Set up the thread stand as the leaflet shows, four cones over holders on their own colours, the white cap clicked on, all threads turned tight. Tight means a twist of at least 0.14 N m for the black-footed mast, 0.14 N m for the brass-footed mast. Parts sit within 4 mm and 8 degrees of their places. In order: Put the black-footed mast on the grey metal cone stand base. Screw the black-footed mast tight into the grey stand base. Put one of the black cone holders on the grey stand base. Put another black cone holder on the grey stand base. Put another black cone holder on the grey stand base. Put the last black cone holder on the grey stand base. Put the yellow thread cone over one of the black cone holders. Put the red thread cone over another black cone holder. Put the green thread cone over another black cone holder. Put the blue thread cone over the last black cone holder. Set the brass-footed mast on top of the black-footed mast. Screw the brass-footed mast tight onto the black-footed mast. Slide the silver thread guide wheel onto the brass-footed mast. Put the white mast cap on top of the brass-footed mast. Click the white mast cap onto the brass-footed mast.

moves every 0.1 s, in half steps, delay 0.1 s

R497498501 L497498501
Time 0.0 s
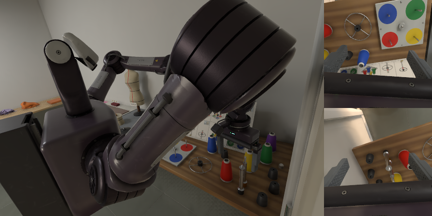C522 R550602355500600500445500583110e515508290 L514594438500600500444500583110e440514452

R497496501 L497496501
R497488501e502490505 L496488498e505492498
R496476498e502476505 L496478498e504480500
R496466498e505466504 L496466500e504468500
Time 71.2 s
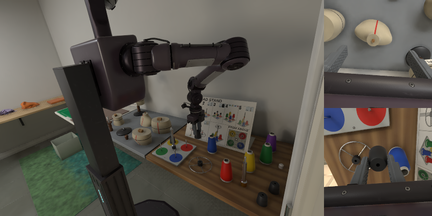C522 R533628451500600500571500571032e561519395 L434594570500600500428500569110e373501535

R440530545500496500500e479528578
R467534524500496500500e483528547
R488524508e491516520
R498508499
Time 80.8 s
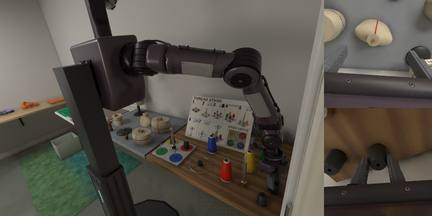C522 R599656371507599486589500546032e554526361 L434594569500600500428500569110e374501535

hold
R498486499
R497468501
R494444508500506500500
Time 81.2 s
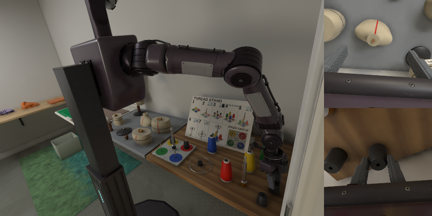C522 R599654371507599486589500546032e554525361 L434594569500600500428500569110e374501535

R484430519500510500500
R466430544500514500500
R449440567500520500500
R438452581500522500500
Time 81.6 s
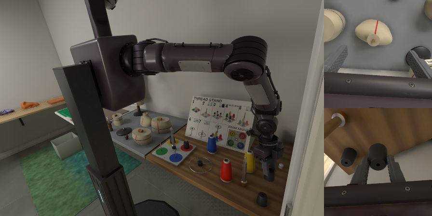C522 R594641378506599486593500538032e551519353 L434594569500600500428500569110e374501535

R430466589499524502500
R427472592499526502500
R424474588500528500500e520498538
R419474584500530500500
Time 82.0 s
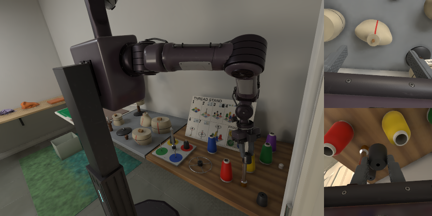C522 R577632400503599484599500517032e553517356 L434594569500600500428500569110e374500535

R416472580500530500500
R414470577500532500500
R413466574502534501500
R412464571502534501500
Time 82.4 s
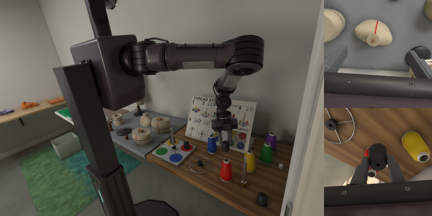C522 R561627415500599484600499497032e556518363 L434594569500600500428500569110e374500535

R409462568499534502500e518502561
R408462565499534502500e517498568
R406462564500534500500e516490576
R403464561500534500500e513476586
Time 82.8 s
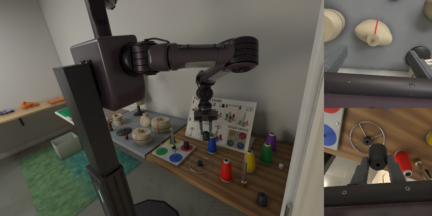C522 R541619430495599485596500472032e560518375 L434594569500600500428500569110e374500535

R402464558500536500500e509470590
R400466555500534500500e502472596
R397470551499532502500e495486597
R396476549499532502500e488486598
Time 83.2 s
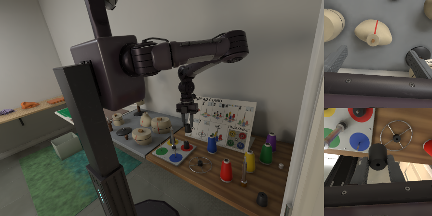C522 R519611443492599486586500449032e561513394 L434594570500600500428500569110e373501535

R393482545502532501500e478490600 Le505496503
R392496542502530501500e472510599
R392512538500530500500
R403538532500528500500
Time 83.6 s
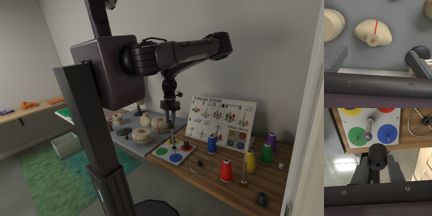C522 R496609454489599489572500431032e557512416 L434594570500600500428500569110e373501535

R419562526502524501500
R441584517502522501500
R464596507502518501500
R481584502502514501500
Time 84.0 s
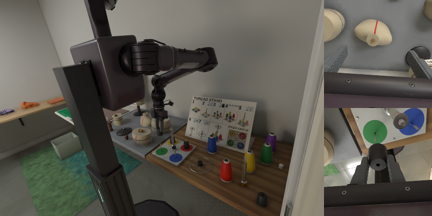C522 R479624459487599490558500419032e548525431 L434594570500600500428500569110e373501535

R494562499502510501500
R499532497
hold
R502500496
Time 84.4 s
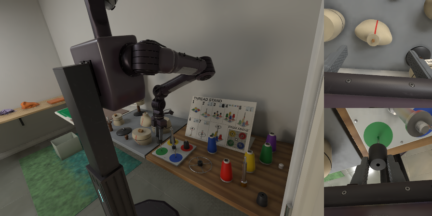C522 R478635460486599492554500416032e544534432 L434594570500600500428500569110e373501535

hold
hold
hold
R502498496
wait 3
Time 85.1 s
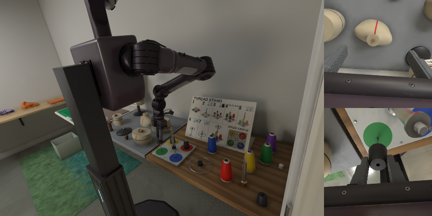C522 R478635460486599492554500416032e545534432 L434594570500600500428500569110e373501535

R502506496
R503512497
R503514497
R502510496
R501510498
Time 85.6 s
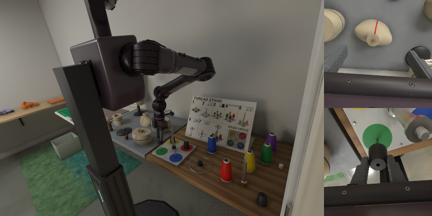C522 R479638460486599492554500416032e544535431 L434594570500600500428500569110e373501535

R501510498
hold
hold
hold
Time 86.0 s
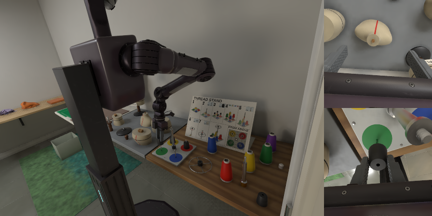C522 R479638459486599492554500416032e544536431 L434594569500600500428500569110e374501535

R501498498
R501488498
R499486497
hold
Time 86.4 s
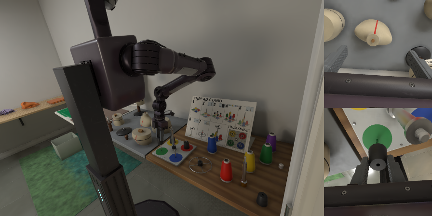C522 R479637460486599492554500416032e545535431 L434594570500600500428500569110e374501535

hold
hold
hold
R498502499
R498506499
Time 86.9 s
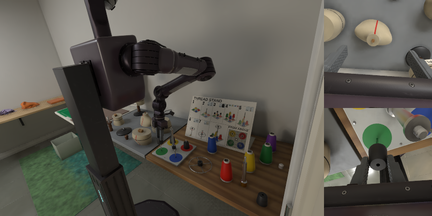C522 R479637460486599492554500416032e545535431 L434594570500600500428500569110e373501535

R499508497
R499510497
R501510498
R501506498
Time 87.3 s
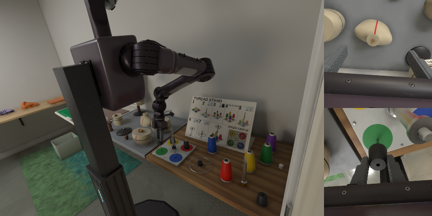C522 R478639460486599492554500416032e544536431 L434594570500600500428500569110e373501535

hold
hold
R500522496
R500544496
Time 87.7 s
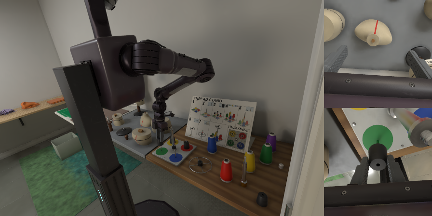C522 R478640460486599492554500416032e543537431 L434594570500600500428500569110e373501535

R499550497
R501548498
R501538498
R499526497501500498513
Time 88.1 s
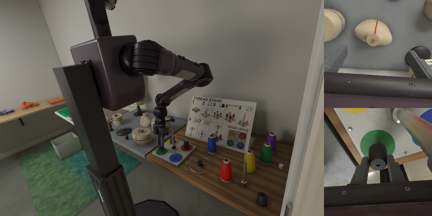C522 R478650460486599491554500416032e541542431 L434594570500600500428500569110e373501535

R499512497
hold
R501500498
hold
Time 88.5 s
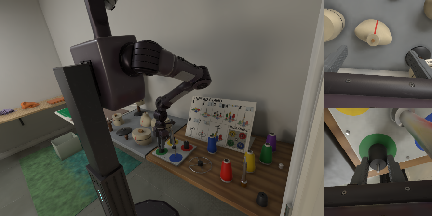C522 R478653460487599492554500416035e540544432 L434594570500600500428500569110e373501535

hold
hold
hold
R499480497
R500458496500500500508
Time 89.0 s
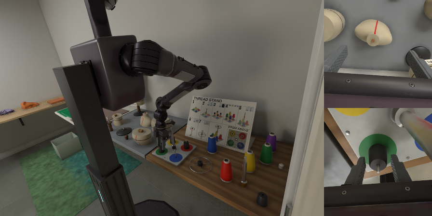C522 R478653460487599492554500416045e540544432 L434594570500600500428500569110e373501535

R506438487500498500500
R513428473500494500500
R524432449500490500500
R536446422500488500500
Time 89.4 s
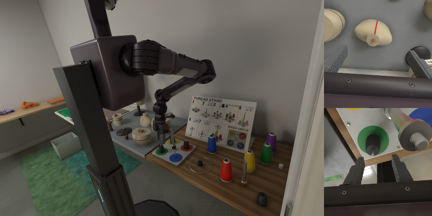C522 R480639456487599492556500417053e545538429 L434594570500600500428500569110e373501535

R547468403500486500500e548462430
R555484396499484502500e546462415
R560494395499482502500e539470401
R562502399500482500500e531492371
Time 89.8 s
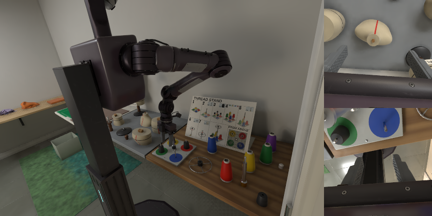C522 R491633436488599490565501424053e555529414 L434594569500600500428500569110e373501535

R566506401500482500500e517502345
R571508400500480500500e501496333
R574510402500480500500e483484342
R577510406498480499500e470478356
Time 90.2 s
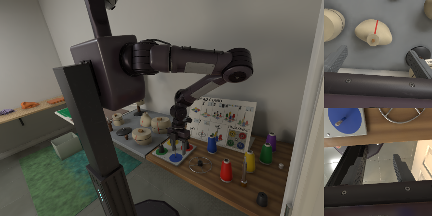C522 R506634414489599489575501434053e559527381 L434594569500600500428500569110e373501535

R583508411499478497500
R584510413500478500500
R586510419500478500500
R588510420500478500500
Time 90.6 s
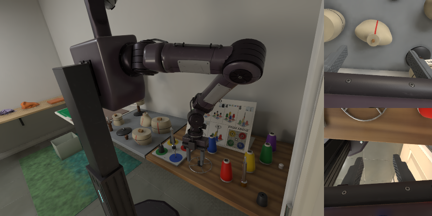C522 R524637395491599487585501447053e551520353 L434594569500600500428500569110e374501535

R591508423500480500500
R594508425501480498500
R597506433501480498500
R599506434500482500500
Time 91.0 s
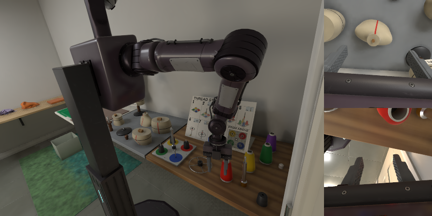C522 R545639378494599486592500460053e542515339 L434594569500600500428500569110e374500535

R601508439500484500500
R602510442498484499500
R599514449500484500500
R592522454501488498500
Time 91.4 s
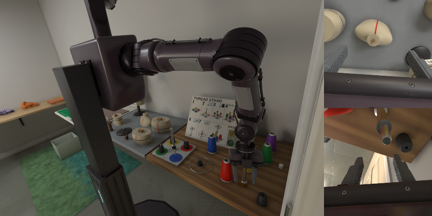C522 R567641366495599485596501472053e541514338 L434594569500600500428500569110e374500535

R564528470501492498500
R534532483498494499500
R514520493
hold
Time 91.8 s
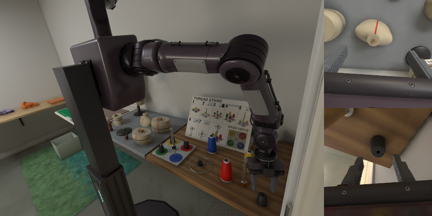C522 R580647360496599485598501478053e546518344 L435594569500600500428500569110e374500535

R496498498501500498500
hold
hold
hold
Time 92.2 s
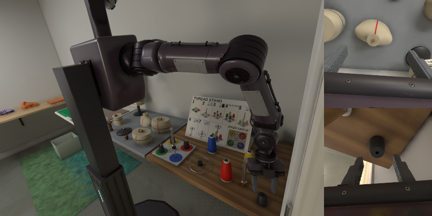C522 R580647360497599485598500478053e546518345 L434594569500600500428500569110e374501535

hold
R498500504
hold
R497498501
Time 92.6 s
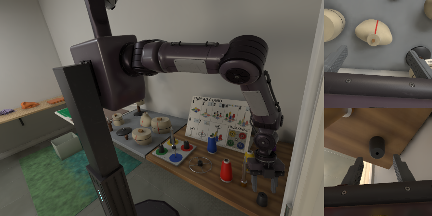C522 R580648360497599485598500478053e546518345 L434594569500600500428500569110e374500535

hold
hold
hold
R496516498
R496534498
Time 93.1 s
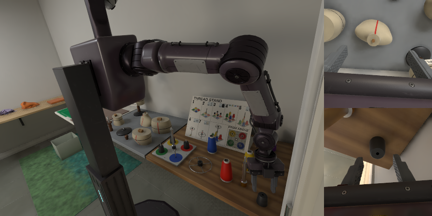C522 R580648360497599485598500478053e546518345 L434594569500600500428500569110e374501535

R496540498
R498536499
R498520499
hold
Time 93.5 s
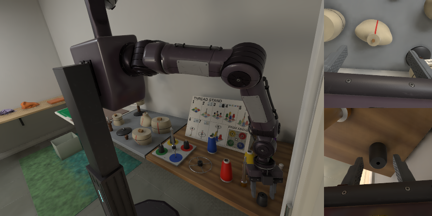C522 R580656360496599485598500478053e549522350 L434594569500600500428500569110e374500535

hold
R496498498500500500473
hold
hold
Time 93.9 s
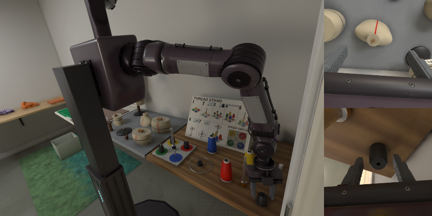C522 R580656360496599485598500478053e549523350 L434594569500600500428500569110e374501535

hold
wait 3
R498498499500500500493
R500498500500500500504
hold
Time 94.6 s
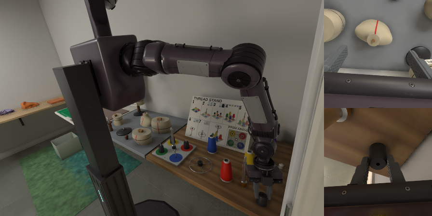C522 R580656360496599485598500478032e549523350 L434594569500600500428500569110e374501535

hold
hold
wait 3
R498486499
R496468500
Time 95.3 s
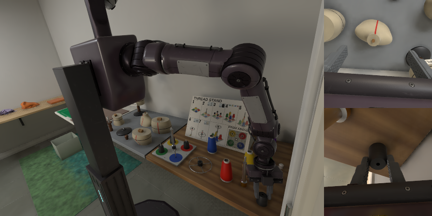C522 R580656360496599485598500478032e549523350 L434594569500600500428500569110e374501535

R488444503500502500500
R478428505
R451430515500504500500
R426440527500506500500
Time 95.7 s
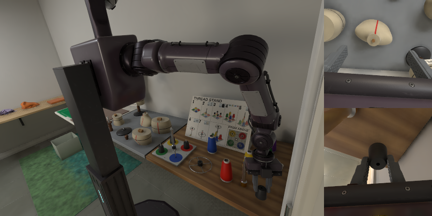C522 R578646361496599485597500477032e545517343 L434594569500600500428500569110e374501535

R406458540500506500500
R398476549500506500500
R395486555500508500500
R397488560499508502500
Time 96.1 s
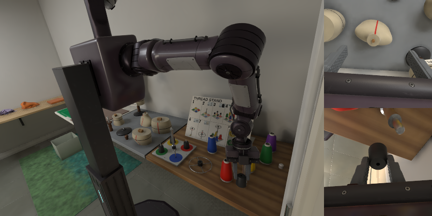C522 R559636369496599485596499473032e538512335 L434594569500600500428500569110e374500535

R401488566499508502500
R404488570502508501500
R407486576502508501500
R412484580500508500500e552534568
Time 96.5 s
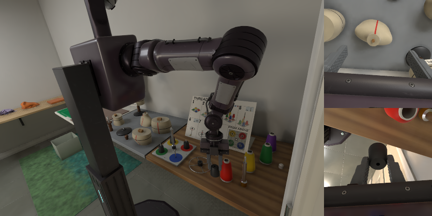C522 R537633384495599485594500467032e541514339 L434594569500600500428500569110e374500535

R419486584500508500500e559536591
R427486590500510500500e560538612
R428488592499510502500e553542628
R433488597500508500500e541542640
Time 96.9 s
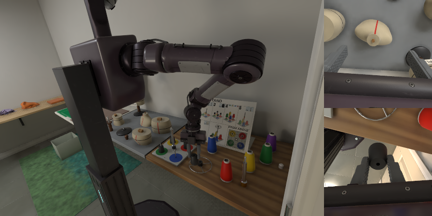C522 R519630402494599486592500461032e553522357 L434594569500600500428500569110e374501535

R438492599500508500500
R444498602500508500500
R451508601500506500500
R459518593502504501500
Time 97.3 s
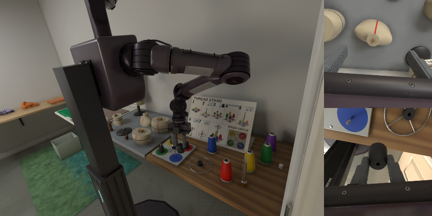C522 R506629425493599486590500456032e559531387 L434594570500600500428500569110e374501535

R471528566502504501500
R487532533
R495522511
hold
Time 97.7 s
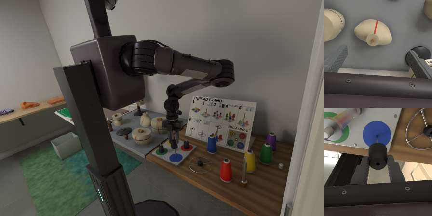C522 R500635440493599486589500454032e555538404 L434594570500600500428500569110e373501535

hold
hold
hold
hold
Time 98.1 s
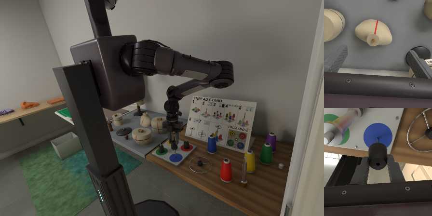C522 R499635440493599486589500454032e555538405 L434594569500600500428500569110e373501535

R502500496
R503500495
hold
hold
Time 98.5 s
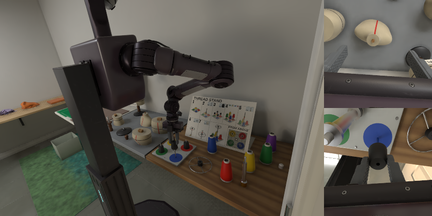C522 R500636440493599486589500454032e555538405 L434594570500600500428500569110e373501535

hold
R500504496
R499510493
R499512493
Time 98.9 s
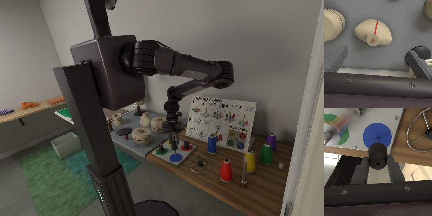C522 R500636440493599486589500454032e555538404 L434594570500600500428500569110e373501535

R499510497
R500510500
R501510498
hold
